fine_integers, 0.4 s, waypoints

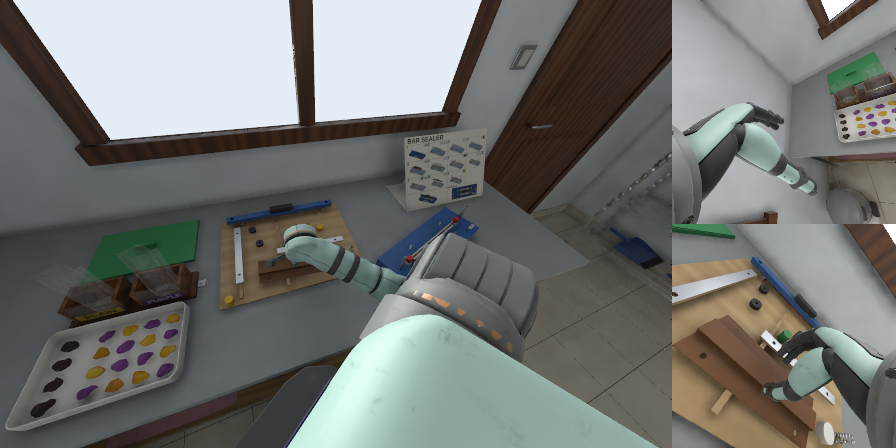R 412 -321 869, 3 4 -100, 82 -57 0, 40, tips 13 13 104, 20 65 105, 5 66 105. L 387 328 1344, 0 0 -100, -100 0 0, 81, tips 13 10 103, 18 -89 104, 3 -90 105. Base. Head -52 44. Camera 70 -64 1450, 40 -57 -72, -79 -62 4
41210,-32117,86900,-27649,-14362,-678,3995,1258,1295,10438,2034,6534,10505,520,6566,10546,38708,32849,134379,22204,-22215,23,8060,1270,1036,10330,1783,-8907,10425,344,-8956,10524,0,0,0,-9060,7674

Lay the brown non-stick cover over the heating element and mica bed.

40959,-33109,82960,-27654,-14361,-666,4072,1291,1247,10471,2031,6540,10503,524,6572,10542,38686,32825,134390,22210,-22221,31,8060,1270,1036,10330,1783,-8907,10425,344,-8956,10524,-1,2,0,-9058,7674
